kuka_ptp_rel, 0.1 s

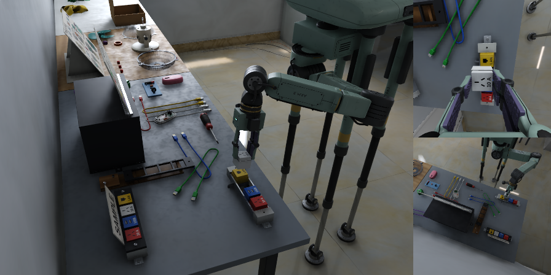R joints -82 97 72 121 82 97 64, 628 154 905, 14 4 -99, -96 25 -13, 40. Torso joints 590. Base. Camera 1228 904 1632, -43 -70 -57, -85 53 0

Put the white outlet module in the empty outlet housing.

PTP_REL {A1 0.31, A2 -0.04, A3 2.02, A4 -2.07, A5 -0.34, A6 -0.01, A7 1.53}
GRIP(35.6)
SET_torso({t1 -0.9})
